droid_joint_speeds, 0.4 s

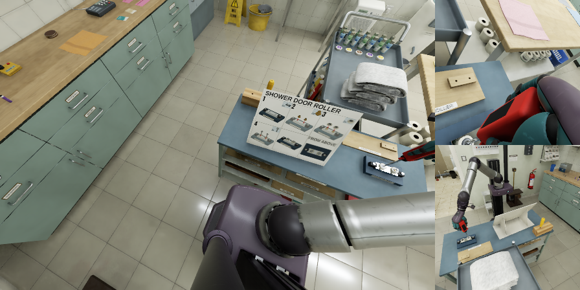R joints 61 53 30 69 129 -31 -141, 555 -484 981, 1 1 -100, 62 -78 0, 35, tips 22 22 124, 20 73 125, 4 71 125, -12 66 121, -28 69 110. Torso joints 716. Base. Camera -1 175 1581, 41 17 -90, 39 -92 0

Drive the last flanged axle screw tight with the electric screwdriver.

[-0.01, -0.04, 0.01, -0.06, 0.02, -0.12, 0.03, 0.79, -0.010, -0.001, 0.001, 0.000, 0.000, 0.000, 0.001, 0.003, 0.003, 0.000, 0.000, 0.000, 0.000, 0.000, 0.000, 0.000, 0.000, 0.000, 0.000]
